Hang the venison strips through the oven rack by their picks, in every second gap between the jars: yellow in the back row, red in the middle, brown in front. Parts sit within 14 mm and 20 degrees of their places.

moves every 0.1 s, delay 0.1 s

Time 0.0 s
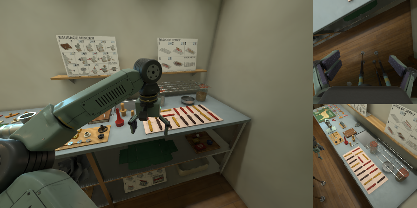C528 R494573334500600500598500482120e428550285 E510527

hold
B501499501
B505496503
B510491506
B514486509
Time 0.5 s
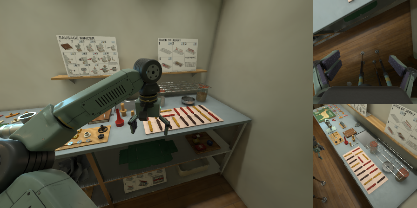C528 R494573334501600500598499482120e428550285 E510527

B519482512
B523478514
B528475517
B532471520
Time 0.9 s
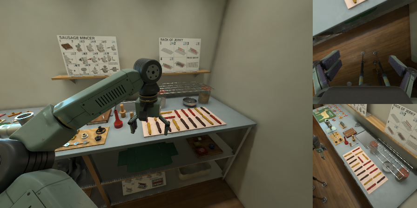C528 R494573334501600500598499482120e427550284 E510527

B535468521
B537465523
B540464525
B543462527
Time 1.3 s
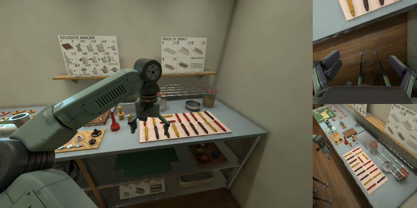C528 R494573334501600500598499482120e427550284 E510527

B545460527
B546458528
B547457529
B546458529
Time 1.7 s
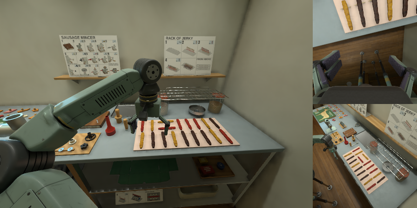C528 R494573334500600500598499482120e426550283 E510527

B547458529
B546459528
B544460527
B542462526
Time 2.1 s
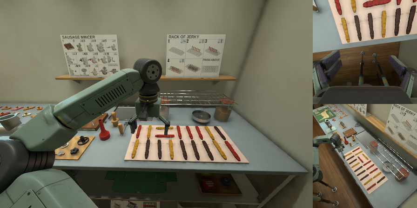C528 R494573334500600500598500482120e426550283 E510527

B540464525
B538465524
B535468522
B532471520
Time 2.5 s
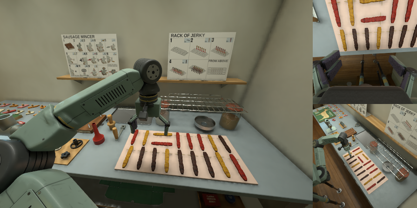C528 R494573334501600500598499482120e427550284 E510527

B527475517
B523478514
B519483511
B514487509
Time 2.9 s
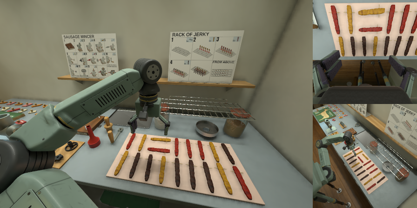C528 R494573334500600500598500482120e427550284 E510527

B509491506
B505495503
hold
hold
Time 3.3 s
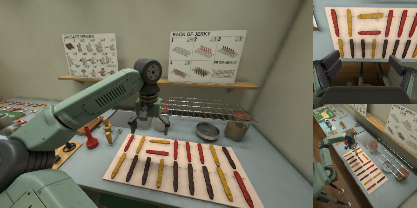C528 R494573334500600500598500482120e428550285 E510527

hold
hold
hold
hold
E490509
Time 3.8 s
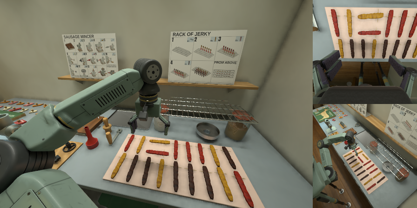C528 R494573334500600500598500482120e428550285 E510527

E469530
E446553
E437561
E450549
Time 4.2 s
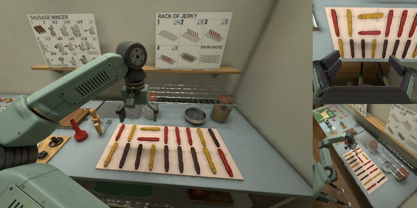C536 R479570333500600500600500496120e421547275 E502535

hold
hold
hold
hold
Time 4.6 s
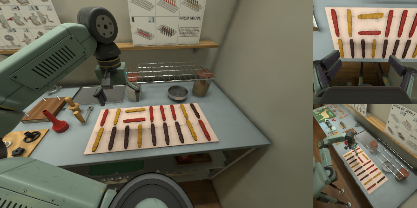C544 R465568331500600500600500510120e416544265 E494543

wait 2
R488507500500500500460e499496486
R474516500500501500460e497499477
R461525500500501500460e495503470
R454532500500501500460e493512471
